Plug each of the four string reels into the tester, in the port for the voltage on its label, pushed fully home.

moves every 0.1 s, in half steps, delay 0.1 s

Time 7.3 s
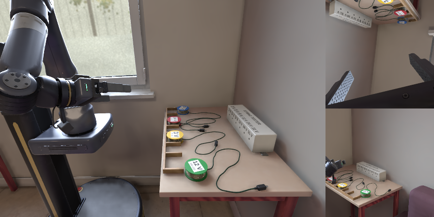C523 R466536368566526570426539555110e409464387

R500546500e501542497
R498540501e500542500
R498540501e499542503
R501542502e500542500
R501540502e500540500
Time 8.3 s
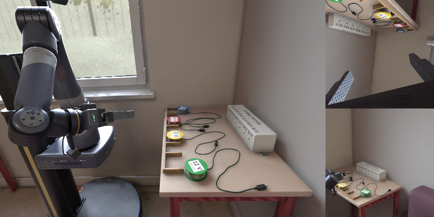C523 R466554368566526570426538555110e409484387

hold
R501502504498498501460
R512508515491494505460
R527516531483488512460
R545524550474478515460
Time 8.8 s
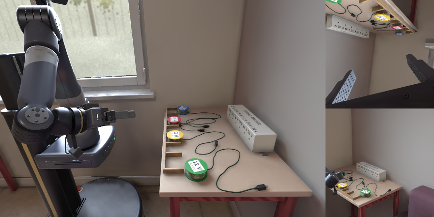C523 R468556370563531571423539551096e409483388

R555532562464470519460
R564538571453464518460
R570538573448462514460
R571538573446458508468
R570536569446458504500
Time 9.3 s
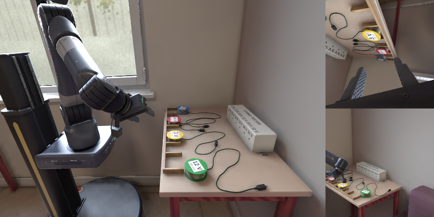C523 R484565388534566566408538509051e416481400

R571536566447456499500
R571536566447454493500
R571536565449454488500
R571532560451452485500
R571532560453452480500
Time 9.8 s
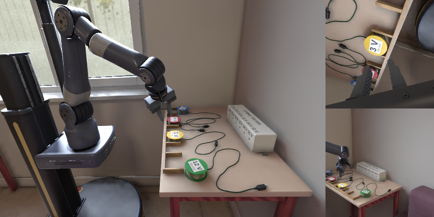C523 R503575406516592537418533453032e424481410

R573532559456450477500
R571532558459450474500
R573532558461450471500
R571530558464450470500
R571530560467448467500
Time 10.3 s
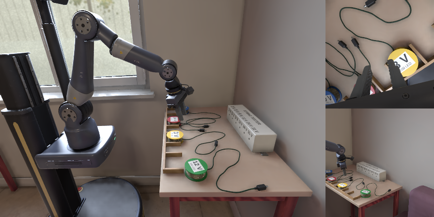C523 R523584422528596508457520412032e434484418

R569528559471448465500
R569526559475446464500
R561524553480452467500
R552520546485462474500
R539516533490478484500
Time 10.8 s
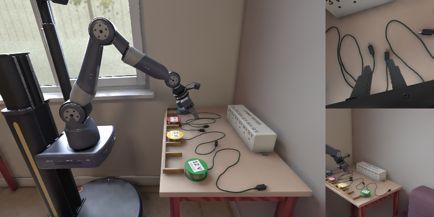C523 R541591438553585506506503400032e444489426

R529514524
R515508514
R503502503
hold
hold
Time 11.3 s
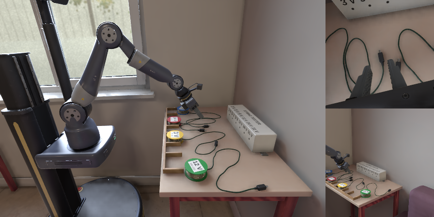C523 R547593443556582507512500401032e449492429

hold
hold
hold
R497498497
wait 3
R509512501500502500500
R518528502
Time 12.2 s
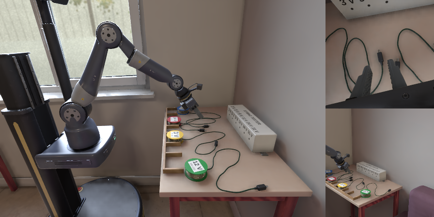C523 R547593443556582507512500401032e449492428

R525544504502504499500
R527548504502504499500
R524546502
R517538500500502500500
R511530501
